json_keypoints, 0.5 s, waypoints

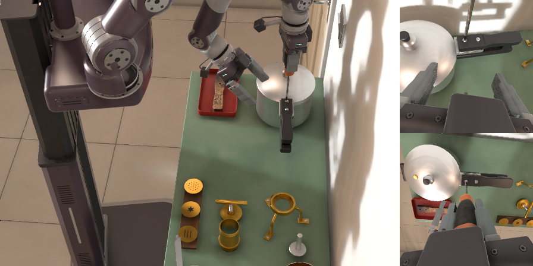R 514 -43 300, 0 0 -100, 9 -100 0, 30. L 434 -12 176, 65 -35 -67, -47 -88 -1, 93. Base. Camera 185 -1315 1534, 4 65 -76, 100 -9 -2
{"right": {"points": [513.3, -42.9, 419.6, 511.3, -18.0, 299.6, 515.8, -67.7, 299.6]}, "left": {"points": [356.3, 29.2, 256.6, 407.8, -61.9, 175.3, 461.2, 37.4, 176.0]}, "base": [0.0, 0.0, 0.000]}

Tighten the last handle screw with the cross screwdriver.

{"right": {"points": [513.7, -44.6, 419.4, 494.5, -38.6, 299.4, 533.3, -51.1, 299.4]}, "left": {"points": [356.4, 29.2, 256.6, 407.9, -61.9, 175.2, 461.3, 37.4, 175.9]}, "base": [0.1, 0.0, 0.000]}
